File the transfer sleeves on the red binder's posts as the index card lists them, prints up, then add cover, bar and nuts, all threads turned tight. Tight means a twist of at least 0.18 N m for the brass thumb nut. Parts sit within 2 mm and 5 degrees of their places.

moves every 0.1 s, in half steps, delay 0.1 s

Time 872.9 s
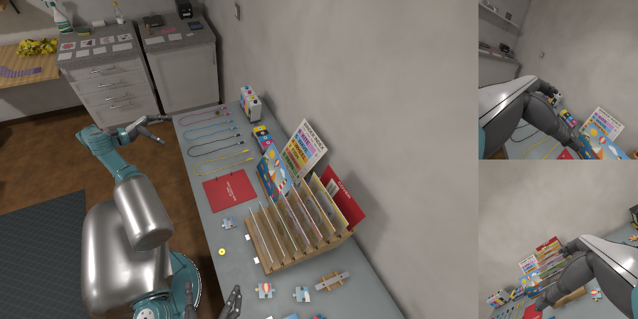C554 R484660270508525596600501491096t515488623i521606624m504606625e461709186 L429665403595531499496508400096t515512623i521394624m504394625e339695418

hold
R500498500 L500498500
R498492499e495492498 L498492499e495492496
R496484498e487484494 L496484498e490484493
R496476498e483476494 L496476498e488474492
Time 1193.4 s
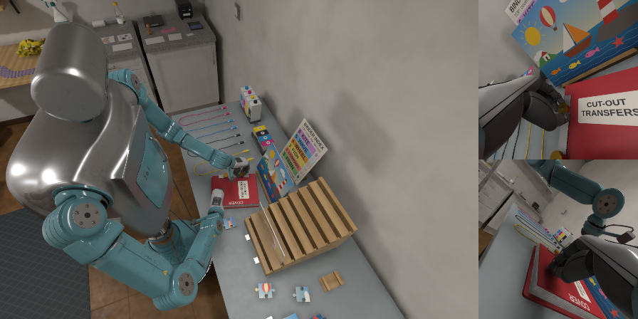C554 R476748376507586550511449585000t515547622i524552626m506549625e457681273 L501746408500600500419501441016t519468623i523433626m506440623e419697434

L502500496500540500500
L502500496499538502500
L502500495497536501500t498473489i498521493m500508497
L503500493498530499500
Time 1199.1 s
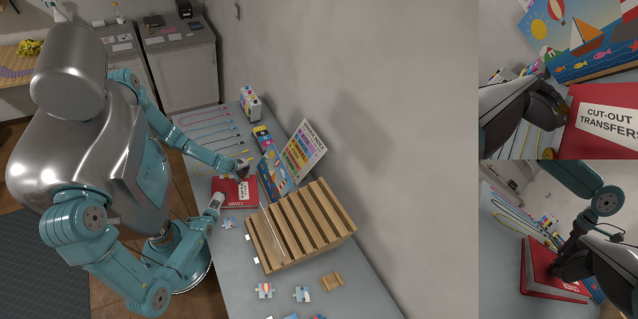C554 R479748372521586547534448579000t515547622i524550626m506549625e437691269 L502747406500600501434501425017t516469624i523434626m506439624e422697426

Rt501507497i498494497m500495497 L504500495498540499500t501481494i499514496
Rt501500500i499497499m500498499 L504500495500540500500t499480493i499516495
Rt500497501i499499500m499500500 L502500495500540500500t498479492
Rt500497500i500499499 L502500496497540501500t496478491i499518494
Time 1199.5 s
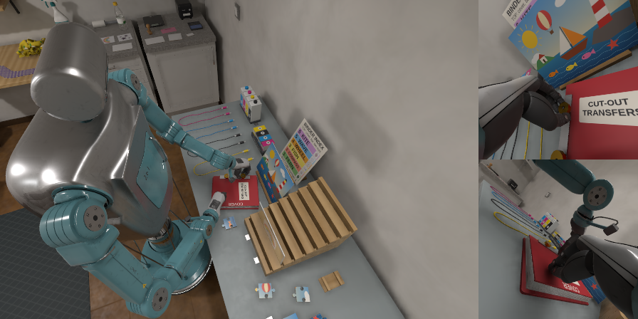C554 R480748372521586547534448579000t516546622i524550626m506549625e437691269 L502747406500600501417501444015t519468624i523432626m506443623e420697434

Rm499500500 L502500495497540501500t500480493i498519494m499506498
Rt500497500 L501500494498538499500i498520494m499505498
Rm500501500 L498500490498536499500t505486495i498521493m500505498
Rt501500500m500499500 L498500490497526501500t506483493i498519494m500505498
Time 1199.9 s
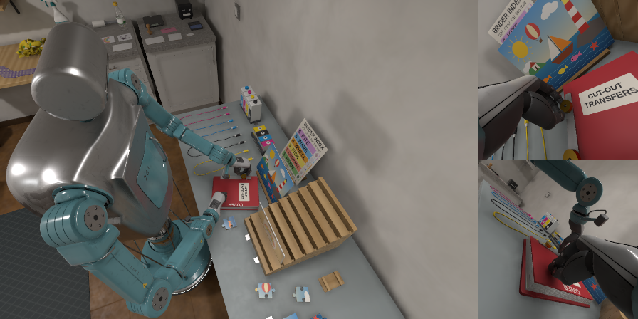C554 R480748373521586547534448579000t515545622i524550625m505549625e437691269 L503747407501600501406501467000t512456620i523436626m505447622e419695441

Rt500498501i500501500m500501500 L495500491497514501500t505487495i498516495
Ri501501500 Lt504490496i499514496m500503499
Rt500497500 Lt504494498i499513497m500502500
L496500489t503498499i499511497m500501500
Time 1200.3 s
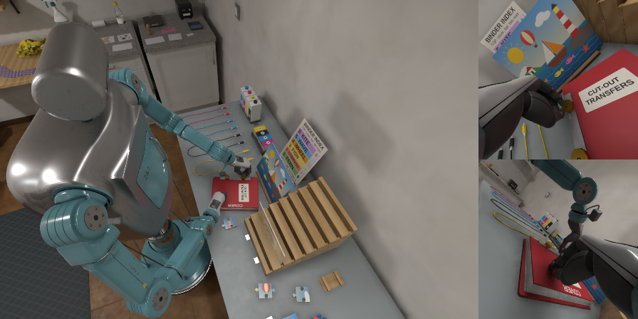C554 R480748372521586547534448579000t515545621i525549625m505550625e437691269 L503747407501600501403501475000t514456621i524437626m506447623e419694443

Rt501507497i499497499m499496498 Lt502501501i499509498m500499501
Rt502518491i497492496m499491495 Lt502503501i499507498m500498501
Rt502516492i498492496 L495494491t502504501i499505498m500496501
Rt502510496i498495498m501495498 L495484491t501512502i500497499m500489502e505494509
